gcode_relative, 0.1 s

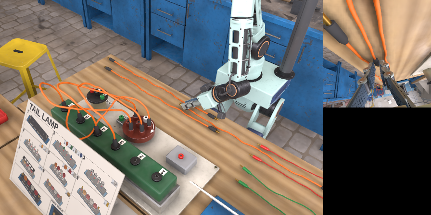R 328 -93 30, 0 -71 -71, 100 -1 0, 14. Base. Camera 1143 438 905, -57 -47 -68, -65 76 2

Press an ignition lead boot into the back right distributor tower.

G91 G1 X1.4 Y0.2 Z3.0 A0.0 B0.0 C0.0 S0.0
